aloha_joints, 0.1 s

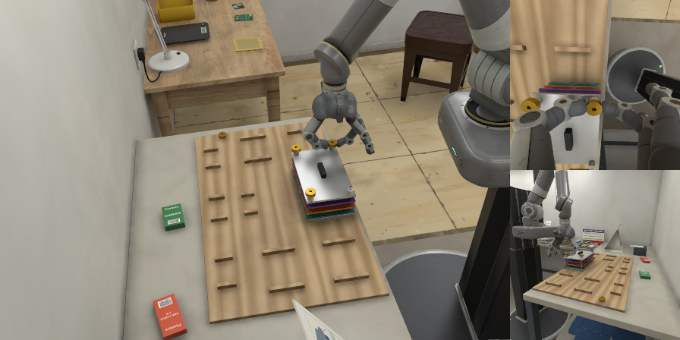R joints -28 24 -45 134 24 38 119, 425 -83 99, 0 0 -100, -99 -13 0, 20, tips 0 -24 158, 30 96 175, 0 19 160, -30 95 176. Torso joints 813. Base. Camera 560 1025 966, 6 -76 -65, -100 -2 -7
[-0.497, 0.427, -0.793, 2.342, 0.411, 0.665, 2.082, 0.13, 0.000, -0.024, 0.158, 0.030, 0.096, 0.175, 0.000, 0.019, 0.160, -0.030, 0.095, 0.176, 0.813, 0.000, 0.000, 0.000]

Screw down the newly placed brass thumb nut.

[-0.590, 0.470, -0.894, 2.342, 0.486, 0.699, 2.403, 0.03, 0.000, -0.020, 0.156, 0.030, 0.095, 0.176, 0.000, 0.011, 0.157, -0.030, 0.096, 0.176, 0.813, 0.000, 0.000, 0.000]
